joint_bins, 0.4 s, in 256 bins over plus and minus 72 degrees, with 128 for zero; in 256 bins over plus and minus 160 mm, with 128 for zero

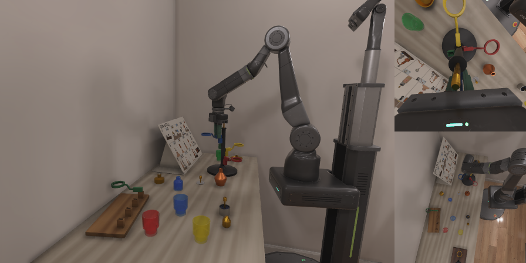R joints 19 26 96 0 58 -55, 438 -197 210, 0 0 -100, -60 80 0, 12. Torso joints 438. Base. Camera 447 1009 450, 8 -98 -18, -100 -9 2

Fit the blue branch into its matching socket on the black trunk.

128 128 128 128 128 128 69 128 128 128 128
